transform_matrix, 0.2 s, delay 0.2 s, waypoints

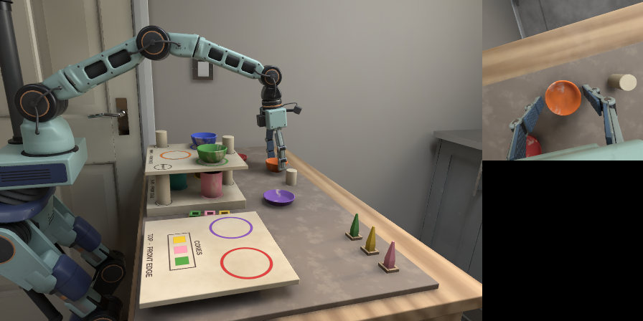R 725 -93 47, 14 -1 -99, -4 -100 0, 93. Base. Camera 317 -1043 366, 27 91 -30, 96 -28 2
matrix: 0.990 -0.038 0.138 0.725 -0.038 -0.999 -0.007 -0.093 0.139 0.002 -0.990 0.047; gripper: 0.093
base: 0.000 0.000 0.000

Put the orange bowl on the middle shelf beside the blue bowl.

matrix: 0.990 -0.038 0.139 0.725 -0.038 -0.999 -0.007 -0.092 0.139 0.002 -0.990 0.047; gripper: 0.072
base: 0.001 0.000 0.001
